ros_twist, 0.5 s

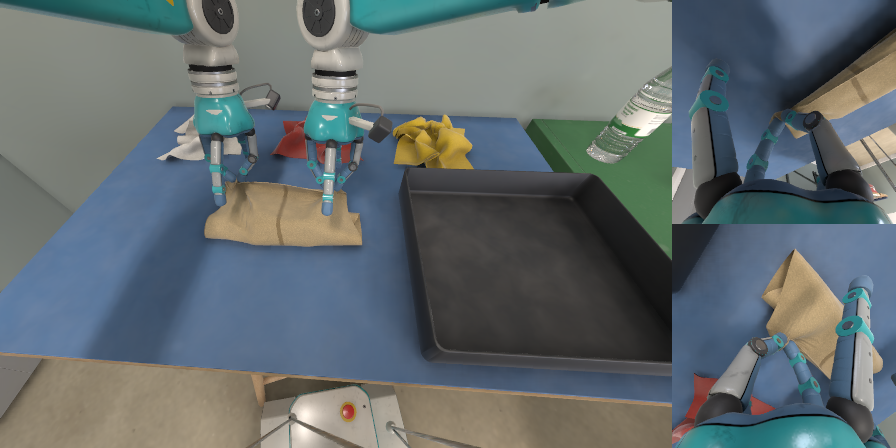R 460 -54 56, -26 6 -96, 24 97 0, 0, tips 0 -5 124, 83 0 119, 0 8 124, -77 0 121. L 504 105 54, -23 6 -97, -17 -99 -2, 0, tips 0 5 123, 75 0 122, 0 -8 123, -75 0 122. Base. Head -9 52. Camera 151 -11 343, 61 -9 -79, -15 -99 0

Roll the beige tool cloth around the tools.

right_twist: {linear: {x: 0.000, y: 0.000, z: -0.002}, angular: {x: 0.00, y: 0.00, z: 0.00}}
right_gripper: {position: 0.000}
right_thumb: {thumb_x: 0.000, thumb_y: 0.000, thumb_z: 0.000}
right_index: {index_x: 0.000, index_y: 0.000, index_z: 0.000}
right_middle: {middle_x: 0.000, middle_y: 0.000, middle_z: 0.000}
right_ring: {ring_x: 0.000, ring_y: 0.000, ring_z: 0.000}
left_twist: {linear: {x: 0.000, y: -0.001, z: -0.002}, angular: {x: 0.00, y: 0.00, z: 0.00}}
left_gripper: {position: 0.000}
left_thumb: {thumb_x: 0.000, thumb_y: 0.000, thumb_z: 0.000}
left_index: {index_x: 0.000, index_y: 0.000, index_z: 0.000}
left_middle: {middle_x: 0.000, middle_y: 0.000, middle_z: 0.000}
left_ring: {ring_x: 0.000, ring_y: 0.000, ring_z: 0.000}
cmd_vel: {linear: {x: 0.000, y: 0.000}, angular: {z: 0.000}}
head: {pan: 0.00, tilt: 0.00}
